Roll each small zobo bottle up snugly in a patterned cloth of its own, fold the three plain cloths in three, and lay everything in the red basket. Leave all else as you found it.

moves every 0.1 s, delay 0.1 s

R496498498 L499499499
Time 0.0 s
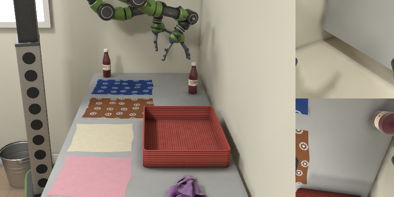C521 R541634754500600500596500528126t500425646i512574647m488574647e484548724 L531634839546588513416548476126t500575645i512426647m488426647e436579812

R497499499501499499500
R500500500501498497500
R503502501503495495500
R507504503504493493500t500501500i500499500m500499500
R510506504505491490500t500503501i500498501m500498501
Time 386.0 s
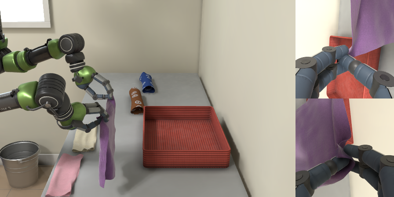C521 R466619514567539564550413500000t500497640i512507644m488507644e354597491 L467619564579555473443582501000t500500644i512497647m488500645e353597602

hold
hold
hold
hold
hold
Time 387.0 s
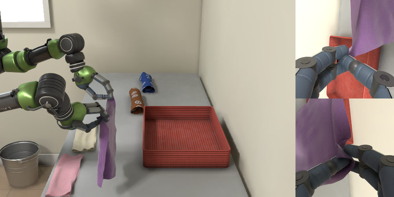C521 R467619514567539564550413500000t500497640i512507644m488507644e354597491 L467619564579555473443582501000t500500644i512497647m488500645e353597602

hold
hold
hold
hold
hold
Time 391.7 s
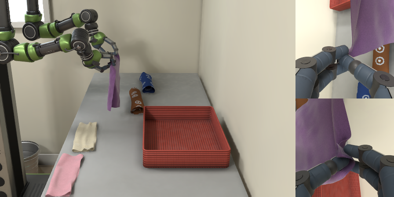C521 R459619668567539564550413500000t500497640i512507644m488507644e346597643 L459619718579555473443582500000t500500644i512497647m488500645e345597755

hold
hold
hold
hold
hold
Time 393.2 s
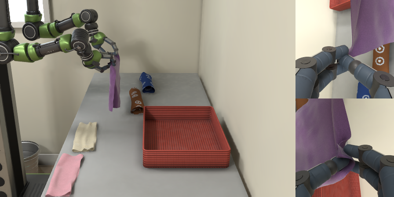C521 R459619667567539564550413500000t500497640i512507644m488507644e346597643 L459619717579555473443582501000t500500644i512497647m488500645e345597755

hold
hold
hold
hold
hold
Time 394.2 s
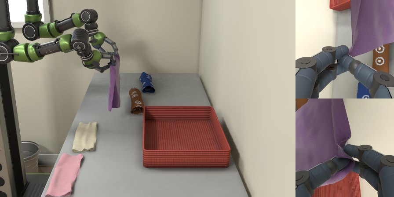C521 R459619667567539564550413500000t500497640i512507644m488507644e346597643 L459619717579555474443582501000t500500644i512497647m488500645e345597755

R500499501 L500499501
R502499503 L502499503
R504500504 L504500505
R506500506 L506500506
R508501507 L508501508
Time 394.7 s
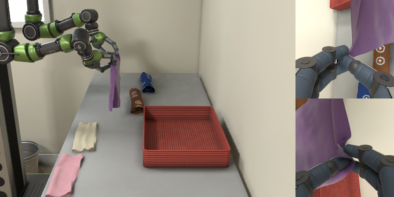C521 R460619668567539564550413500000t500497640i512507644m488507644e347597643 L460619718579555473443582501000t500500644i512497647m488500645e346597755

R509501509 L509501510
R510503510 L510503512
R511504512500501500500 L510504513
R510508513 L509508514
R508512514 L507512514
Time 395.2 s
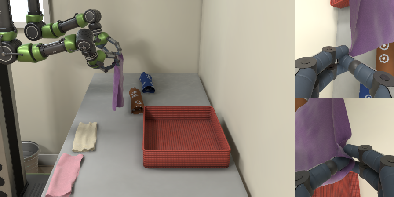C521 R464620671567539564550413500000t500497640i512507644m488507644e350597643 L464620722579555473443582501000t500500644i512497647m488500645e348597754

R503516511 L502517512
R498519508 L496520509
R492520505 L490520505
R487519502 L486519503
R483517501 L482517501
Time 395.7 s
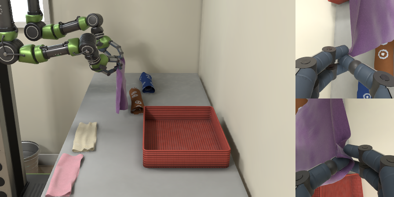C521 R466626675567539563550414499000t500497640i512507644m488507644e351597642 L465627726579555473443582501000t500500644i512497647m488500645e347597754

R481516500500501501500 L480515500501499501500
R481515500 L479515500
R480515501499501502500 L480514500501499501500
R481515501499501501500 L480515501501499501500
R481515501499501501500 L480515501501499501500
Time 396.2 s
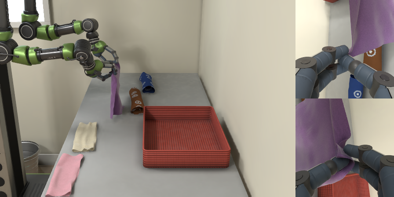C521 R460633676567539563551414499000t500497640i512507644m488507644e344597643 L459633726579556474442582501000t500500644i512497647m488500645e339596755

R481515500499501501500 L480516501501499501500
R481516500 L480516500501499501500
R481516500500501501500 L481516500
R481516500500501501500 L481516500501499501500
R481516500500501502500 L481516500
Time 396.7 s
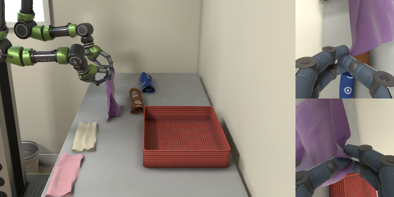C521 R452640676567541561552415499000t500497640i512507644m488507644e337596643 L450640726578558476441581501000t500500644i512497647m488500645e333595757

R481516500499501502500 L480517501501499501500
R482516500 L480517501501499501500
R482516500499501501500 L480517501501499501500
R482517500499501501500 L481516500501499501500
R482517501 L481517500501499501500
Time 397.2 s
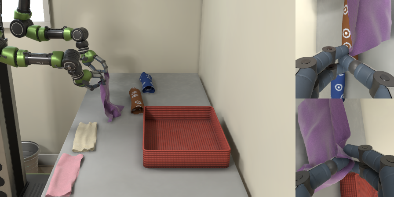C521 R445646676567543560554416499000t500497640i512507644m488507644e331595643 L443647726578559478440580501000t500500644i512497647m488500645e327593759

R482517501499501501500 L482516500
R482517500499501502500 L481517501501499501500
R482517500 L482517501501499501500
R482517500499501502500 L482517501501498501500
R482517500 L482517500501498501500
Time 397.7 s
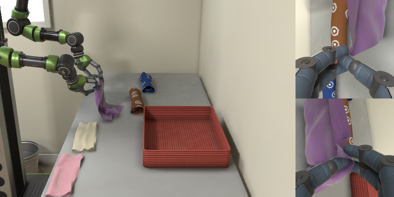C521 R438653676567545559556417499000t500497640i512507644m488507644e326593642 L436653726577560480439579501000t500500644i512497647m488500645e322592762

R483517500499501501500 L481517500
R483517500499501501500 L481517500501499501500
R483517500500501502500 L481517501501499501500
R483516500500501502500 L482517501501499501500
R482517500499501502500 L482517501501499501500
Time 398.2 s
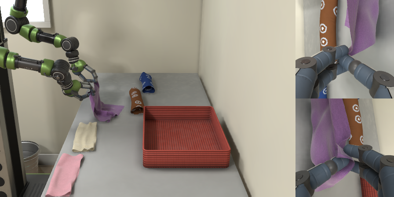C521 R431660676567547558557418499000t500497640i512507644m488507644e322592642 L429660726577561482438578501000t500500644i512497647m488500645e319590765

R482517500 L482517500501499501500
R482517500499501501500 L482517500501499501500
R483517500499501501500 L482517500501499501500
R483517500499501502500 L482517501501499501500
R483517500 L481517501501499501500
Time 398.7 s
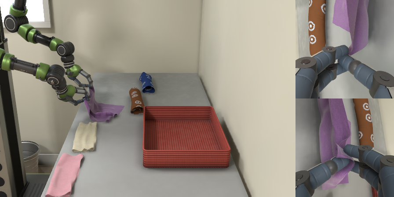C521 R424667676567548556559419499000t500497640i512507644m488507644e319591641 L422667726576562484437578501000t500500644i512497647m488500645e317589769

R482517500499501502500 L481517501501499501500
R483517500 L482517500501499502500
R483517500499501502500 L482517500501499502500
R483517500 L482517500501498502500
R483517500499502502500 L482517500502498501500
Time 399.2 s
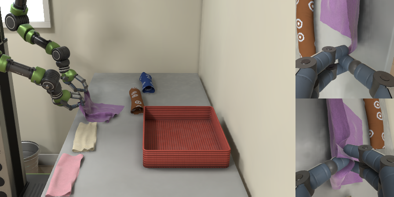C521 R417674676566551555561421500000t500497640i512507644m488507644e316590639 L414674727575564486435576501000t500500644i512497647m488500645e317588773

R484516500 L483516500
R485515500499501502500 L484515501502499501500
R487513500499501502500 L486513501
R488512500 L487512501501499502500
R490510500499501501500 L489510500
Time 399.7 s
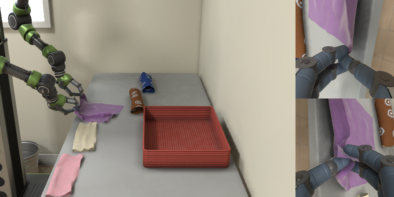C521 R411681677566553553563422499000t500497640i512507644m488507644e315589638 L408681727575565489434576501000t500500644i512497647m488500645e319587779

R491509500 L491509500501499501500
R493507500500501501500 L493507500
R495505499 L494505500
R496503499 L496503500
hold
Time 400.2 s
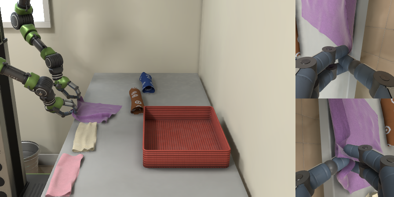C521 R408684677566554552564423499000t500497640i512507644m488507644e315589636 L404684727574566490434575501000t500500644i512497647m488500645e321587781

hold
hold
R497501500
R493501499
R491502499
R490502499t500516491
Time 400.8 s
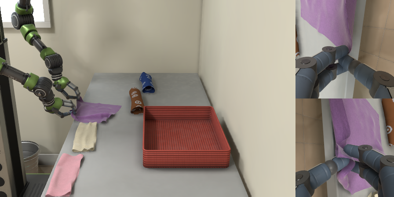C521 R407685677566554552564423499000t500497640i512507644m488507644e314588636 L404685727574566490433575501000t500500644i512497647m488500645e322587782

R489502499
R489502498t500514492i500486493m500486493
R491501498499501501500t500510495i500489495m500490495
R494500497t500508496i500491496m500491496
R495500497498502501500t500504499i500494498m500494498
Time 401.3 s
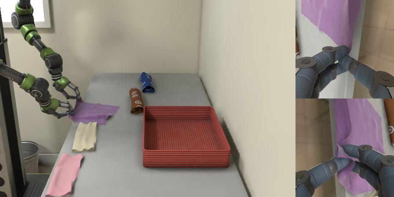C521 R403686676566554552564423499000t500497640i512507644m488507644e312587635 L404685727574566490433575501000t500500644i512497647m488500645e322587782

R495500497498502501500t500493503i500503501m500503501
R495500497498502501500t500487505i500508502m500508502
R495499497498502501500t500486505m500508502
R496499497498502501500t500488502i500509501m500509501
R496499497t500495500i500505500m500505500
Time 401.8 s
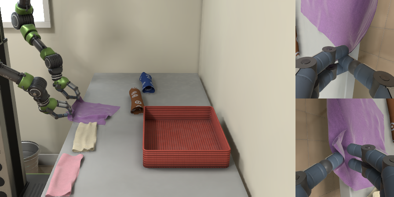C521 R401686675566557549565424499009t500487645i512513646m488513646e310586633 L404685727574566490433575501000t500499644i512497647m488500645e322587782

R496500497499502502500t500494500i500506500m500506500
R495500497499502502500
R495500497498502502500i500504500m500504500
R495499497498502501500t500497500i500504500m500504500
R495498497497503502500
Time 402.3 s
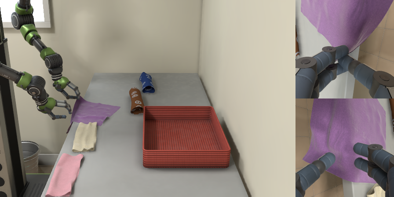C521 R399686674566559546567426499025t500478646i512521647m488521646e309585631 L404685727574566490433575501000t500499644i512497647m488501645e322587782

R494497497497503502500t500496500i500504500m500504500
R493496496496504503500
R492495495496505503500t500496500i500504500m500503500
R492494495495505504500t500497500m500503500
R492493495495505504500t500496500i500504500m500504500
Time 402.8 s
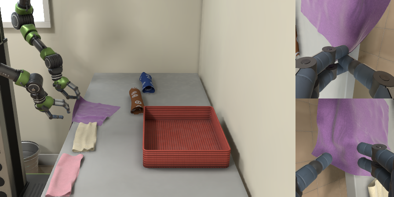C521 R397685672566562541569427499034t500474646i512525647m488525646e308584625 L404685727574566490433575501000t500499644i512497647m488501645e322587782

R494493495495505504500m500504500
R494493495495505504500t500496500i500504500m500504500
R495492495495505505500t500496500i500504500m500504500
R496492496495505505500t500496500
R498491496495504505500t500496500i500504500m500503500
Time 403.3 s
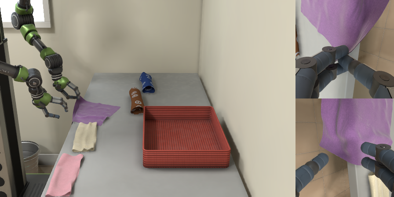C521 R394682670565569531573432499045t500468646i512531647m488531647e309582617 L404685727574566490433575501000t500499644i512497647m488501645e322587782

R499491496495504505500t500496500i500504500m500504500
R500491496496504505500m500503500
R501490497496504506500t500498500i500503500m500503500
R501490497496503506500
R502489497495503506500t500498500i500502500m500503500
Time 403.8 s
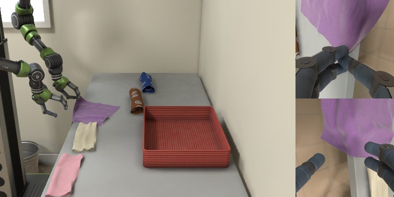C521 R393679668561576523578437499055t500463646i512535647m488535647e310582615 L404685727574566490433575501000t500499644i512497647m488501645e322587782

R502489496495503506500m500502500
R503488497495504506500t500497500i500502500m500503500
R504487497495504506500t500498500i500502500m500502500
R504487497495503506500t500498500i500503500m500502500
R504487497496503505500i500502500
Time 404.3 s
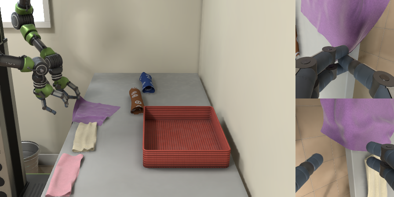C521 R394674667556582515583444499060t500461646i512538647m488538646e311583616 L404685727574566490433575501000t500499644i512497647m488501645e322587782

R505488498496503505500t500499500
R505490498t500499500i500501500m500501500
R504493499497502503500
hold
R501498500
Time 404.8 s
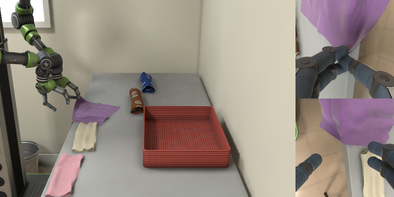C521 R395670666551586509586449499063t500459646i512540647m488539646e313585618 L404685727574566490433575501000t500499644i512497647m488501645e322587782

hold
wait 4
R501500500
hold
hold
hold
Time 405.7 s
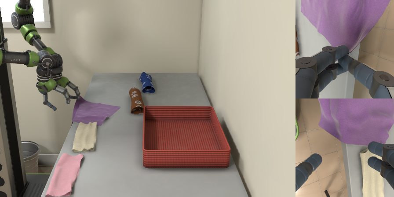C521 R396669666550586508586450499063t500459646i512540647m488539646e314585618 L404685727574566490433575501000t500499644i512497647m488501645e322587782

R502500500500501501500t500499500m500501500
R504500501500503501500i500502500m500502500
R507500501500506502500
R509500502500508503500t500498500i500502500m500502500
R511500502500510504500
R514499503499512505500t500497500i500503500m500503500
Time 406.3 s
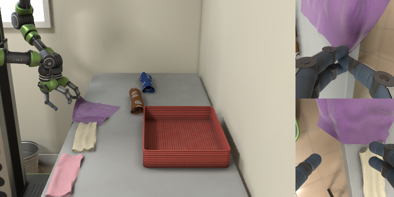C521 R397670666549587505587451494066t500458646i512541647m488541646e315586620 L404685727574566490433575501000t500499644i512497647m488501645e322587782

R517499503499515506500
R519499503499517507500t500497500i500503500m500503500
R520500503500518507500
R520499504500518507500t500497500i500503500m500503500
R520499504500518507500
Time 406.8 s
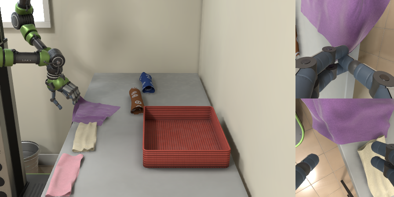C521 R404670667542591495588458477072t500455646i512544647m488544646e322590626 L404685727574566490433575501000t500499644i512497647m488501645e322587782

R520499504500518507500t500496500i500504500m500504500
R521499504501519507500t500497500
R521500504501519506500t500496500i500504500m500504500
R521500504501519506500
R521500503501519505500t500497500i500503500m500503500
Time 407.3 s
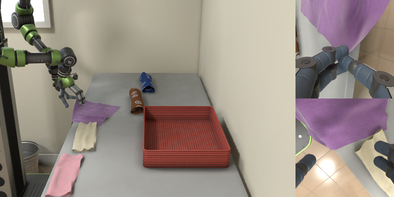C521 R411669668532594487584466457080t500451646i512548647m488548646e332594633 L404685727574566490433575501000t500499644i512497647m488501645e322587782

R521499504502519505500
R521499504502519504500t500496500i500504500m500504500
R521499505502519504500t500497500i500503500
R521499504502519503500t500497500i500504500m500504500
R521500504503519502500t500498500
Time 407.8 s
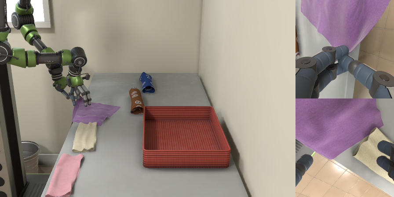C521 R419669670521596482572473436089t500446646i512552647m488552647e342596638 L404685727574566490433575501000t500499644i512497647m488501645e322587782

R520500504503519502500t500497500i500503500m500503500
R519500505504519501500t500498500
R518500505504520501500t500498500i500502500m500502500
R517501505504519501500
R517501504505519501500t500498500i500502500m500502500
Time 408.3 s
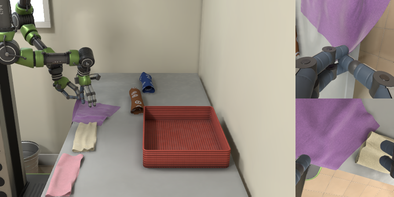C521 R428670672512598482550478416096t500443646i512556647m488556647e349597641 L404685727574566490433575501000t500499644i512497647m488501645e322587782

R516501504505519501500
R515501504505519500500t500498500i500502500m500502500
R515501505505519500500
R515502504505519500500t500498500i500502500m500502500
R515502504505519500500
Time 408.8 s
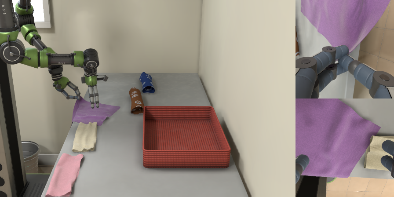C521 R435670674506599486527485405101t500441646i512558647m488558647e354597643 L404685727574566490433575501000t500499644i512497647m488501645e322587782

R515503504505519500500t500498500i500502500m500502500
R514503505505519500500
R514504504505519501500t500498500i500503500m500502500
R514504504505519500500m500502500
R514505504505519500500t500497500i500503500m500503500
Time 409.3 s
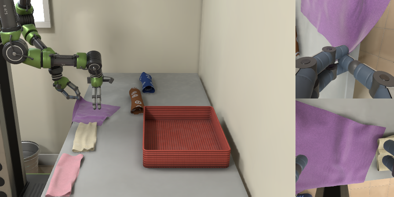C521 R441672676502600491501491400105t500438646i512561647m488561647e357597643 L404685727574566490433575501000t500499644i512497647m488501645e322587782

R514507505505519500500
R513509505506519500500t500496500i500504500m500504500
R512513504505517500500
R510518503504515500500
R507522502503510499500
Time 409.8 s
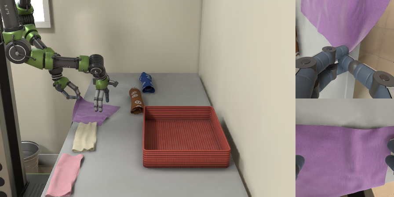C521 R446675678500600498475498403115t500433646i512566647m488565647e360597644 L404685727574566490433575501000t500499644i512497647m488501645e322587782

R503525501
R500524500
R499520500
R499516500
R499512500500500500500
